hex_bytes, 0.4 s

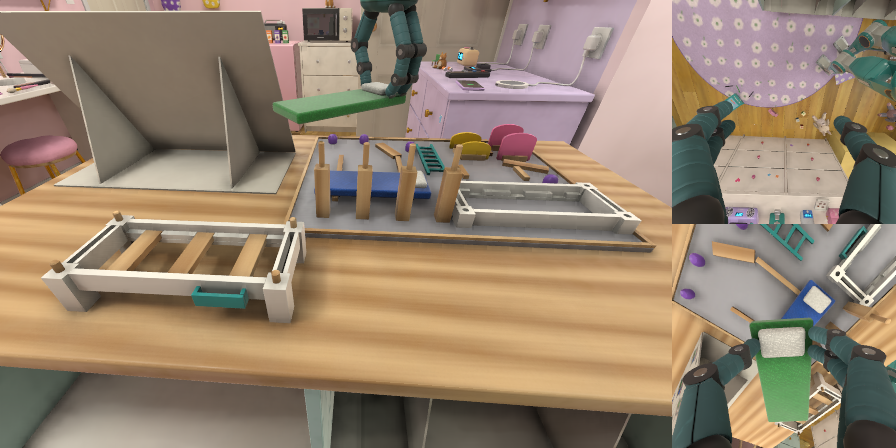R 69 79 493, 0 100 0, 57 0 -82, 53, tips 0 -35 145, 12 35 147, -12 35 147. L -409 -40 -232, 0 100 0, 100 0 -7, 112, tips 0 66 145, 12 -64 147, -12 -64 147. Base. Head -46 35. Camera 1058, 0 57 82, 100 0 0

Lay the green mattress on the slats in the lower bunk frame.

4C98307468117FB2D5B238008008008008008008008008008008008008008008001B4800800800800800800800800800800800800800800
